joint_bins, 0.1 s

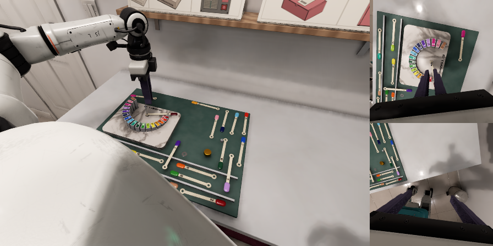R joints 117 42 -79 117 -58 105 -99, 326 -152 301, 0 0 -100, 0 -100 0, 128. L joints 94 84 -91 97 -89 92 146, 397 499 114, 0 0 -100, 74 67 0, 14. Torso joints 393. Base. Camera 128 55 503, 50 48 -72, 69 -73 0

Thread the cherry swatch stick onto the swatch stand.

128 128 128 128 128 128 128 255 126 129 130 135 128 128 101 28 128 128 128 128
